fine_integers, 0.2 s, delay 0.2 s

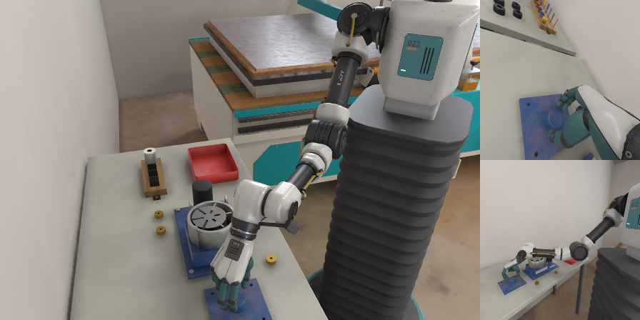R 638 -196 47, 0 0 -100, 100 6 0, 49, tips 15 15 124, 24 79 125, 6 79 126, -10 40 65, -22 40 58. Base. Camera 1114 103 754, -72 -44 -53, -52 86 -1
63830,-19579,4699,-21472,-22863,-17,4886,1505,1494,12419,2355,7858,12516,582,7902,12557,-979,4028,6530,-2191,3981,5788,0,0,0

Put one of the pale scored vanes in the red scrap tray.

63859,-19552,5239,-21464,-22857,-3,4854,1512,1458,12436,2354,7867,12513,520,7957,12494,-979,4024,6512,-2152,3930,5919,-3,-1,-3
